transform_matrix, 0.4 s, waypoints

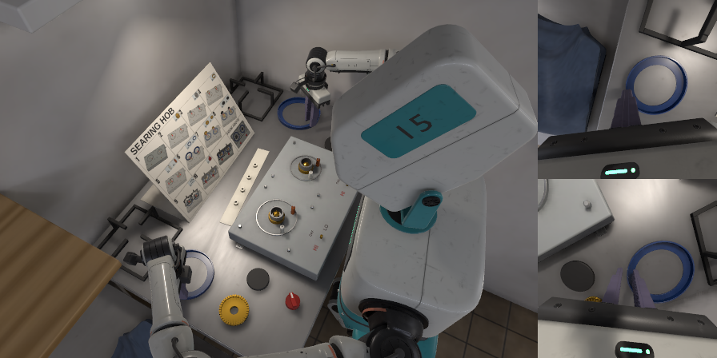R 373 -547 42, 0 0 -100, 74 -68 0, 22. L 520 178 38, 0 0 -100, 29 -96 0, 0. Base. Camera 184 416 1032, 20 -55 -81, -94 -33 -1
right matrix: 0.678 0.735 -0.004 0.373 0.735 -0.678 0.002 -0.547 -0.001 -0.004 -1.000 0.042; gripper: 0.022
left matrix: 0.956 0.293 0.002 0.520 0.293 -0.956 0.002 0.178 0.003 -0.001 -1.000 0.038; gripper: 0.000
base: 0.000 0.000 0.000

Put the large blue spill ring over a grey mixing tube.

right matrix: 0.680 0.733 0.003 0.374 0.733 -0.680 -0.004 -0.548 -0.001 0.005 -1.000 0.041
left matrix: 0.956 0.293 0.001 0.520 0.293 -0.956 0.002 0.178 0.001 -0.002 -1.000 0.038; gripper: 0.038
